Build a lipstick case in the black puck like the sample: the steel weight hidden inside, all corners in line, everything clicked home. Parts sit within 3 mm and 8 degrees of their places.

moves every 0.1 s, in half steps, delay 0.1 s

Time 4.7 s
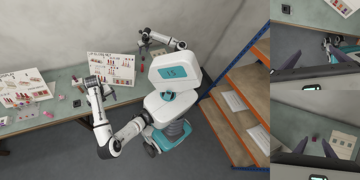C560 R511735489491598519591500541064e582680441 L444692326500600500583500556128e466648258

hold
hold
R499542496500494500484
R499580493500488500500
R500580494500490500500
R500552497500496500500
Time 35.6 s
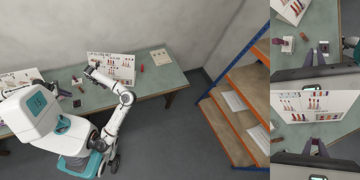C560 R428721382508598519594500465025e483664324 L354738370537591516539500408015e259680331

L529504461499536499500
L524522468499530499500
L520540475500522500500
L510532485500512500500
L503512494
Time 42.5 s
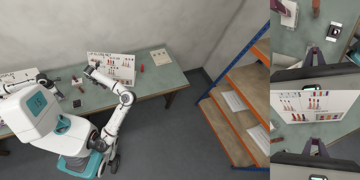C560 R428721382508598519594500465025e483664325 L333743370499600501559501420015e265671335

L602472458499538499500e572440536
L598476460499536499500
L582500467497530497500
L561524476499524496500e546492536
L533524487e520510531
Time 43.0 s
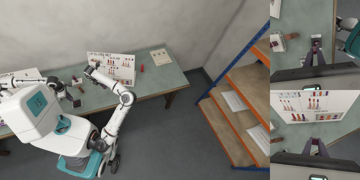C560 R428721382508598519594500465025e483664325 L357739361499600500531500405015e285654344

L510512496500504497500e501516518
Le497510508
L500502500
hold
hold
hold
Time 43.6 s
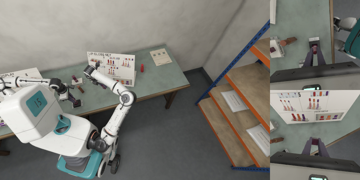C560 R428721382507598519594500465025e483664324 L360742360500600500528500404015e287656348

L500508500
L501514501
L501520501
L500522500
L500524500
L500526500
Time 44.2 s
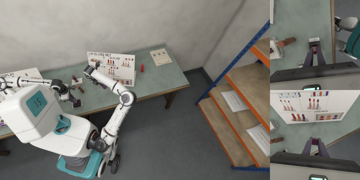C560 R428721382507598519594500465025e483664324 L360746360500600500528500404015e288657349

L500530500
L500534500
L500530500
hold
hold
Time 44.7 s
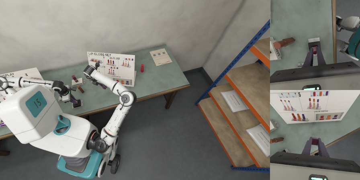C560 R428721381507598519594500465025e483664325 L360749360500600501528501404015e289657351

hold
L500514500
L500502500499500499518
L500500500
L501500501500500500500
hold
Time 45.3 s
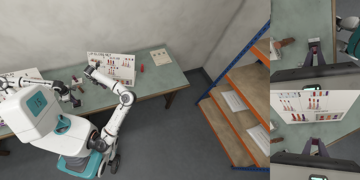C560 R428721382507598519594500465025e483664324 L360749360500600500528500404015e289658350

hold
hold
L499492499
L500456500
R494500497500498500500 L497418506e483490474
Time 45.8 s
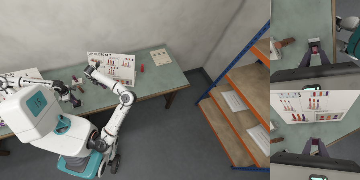C560 R428721382507598519594500465025e483664324 L360747360500600500528500404033e289657350

R459502487500490500500 L486408531e478498477
R422504478500480500500 L471418556e477504486
R405506473500474500500 L464424572e483504491
R404506471500474500500 L464424575
R404506471500474500500 L466424573
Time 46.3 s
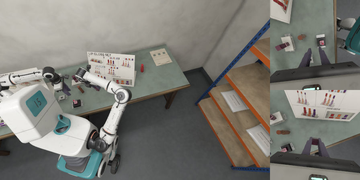C560 R411722377505598520598499479025e476662328 L354724372501600500528500404033e284657345

R404504471499474501500 L464424572
R404506471500474503500 L464424572
R404506471501474501500 L468430568
R404506471500474500500e431494512 L480458542
R404504471499474501500
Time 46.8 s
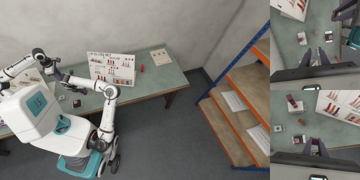C560 R388723370500598521600499501025e459661334 L345705389501600499528499404033e287655346

R404504471500474503500 L499500501
R407508471501476501500
R422528475501480501500
R444544483501484501500
R472534491
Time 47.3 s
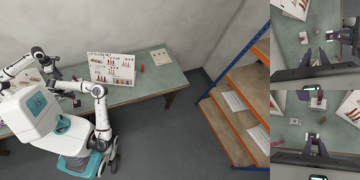C560 R362728361495598520597499525025e440662336 L344704391500600500528500404033e287654346

R492514497
hold
R500502500
hold
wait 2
R500510500
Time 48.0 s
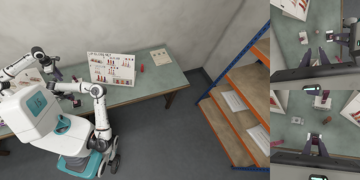C560 R359731361494598520596500527025e438664338 L344704391500600500528500404033e287654346

R500520500
R500524500
R500526500
R500526500
R500524500
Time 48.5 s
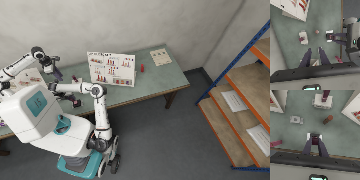C560 R359736361494598520596500527025e438666339 L344704391500600500528500404033e287654346

R500514500
hold
hold
R500516500
R500532500
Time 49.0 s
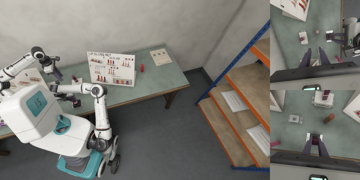C560 R359740361494598520596500527025e438668339 L344704391500600500528500404033e287654346

R500532500e496508504
R499524501e496504501
R500524503
R500530503
R500530503
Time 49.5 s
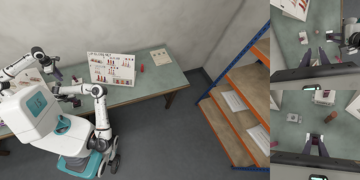C560 R359745361494598521596500527025e437669340 L345703391500600500528500404033e287654346

hold
hold
R500510503
R500492500
R500488500
R500488500
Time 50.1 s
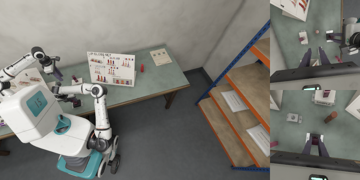C560 R359744361494598520596500527025e437669340 L344704391500600500528500404033e287655346

hold
hold
hold
R500506500
R500512500500500500517
R500510500
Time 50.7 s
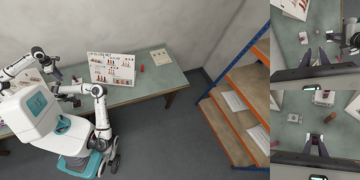C560 R359743361494598520596500527025e437668340 L344704391500600500528500404033e287654346

hold
hold
R500496500
R500464500
R503430494500500500528
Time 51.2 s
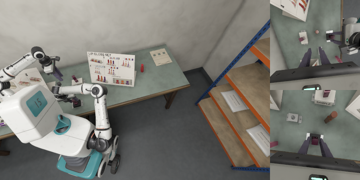C560 R359744361494598520596500527042e437669340 L344704391500600500528500404033e287654346

R510420468
R517428438
R520432424
R520436427e519456470
R514460455e510470479
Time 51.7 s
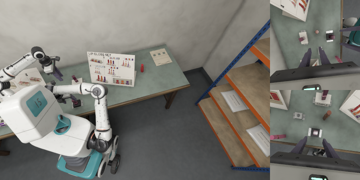C560 R362725350494598521596500527070e441659334 L344704391500600500528500404033e287654346

R504488484
hold
hold
hold
hold
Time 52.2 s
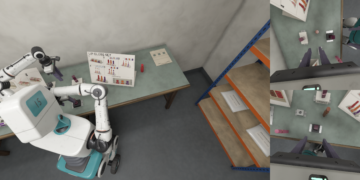C560 R364720344494598520596500527070e443656332 L344704391500600500528500404033e287654346

hold
hold
hold
hold
hold
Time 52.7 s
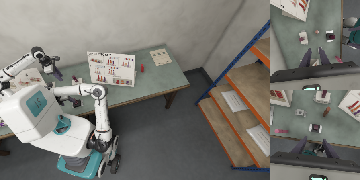C560 R364720344494598520596500527070e443656332 L344704391500600500528500404033e287654346

hold
hold
hold
hold
hold
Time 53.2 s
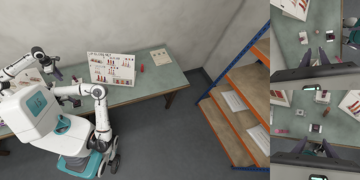C560 R364720344494598520596500527070e443656332 L344704391500600500528500404033e287654346

done
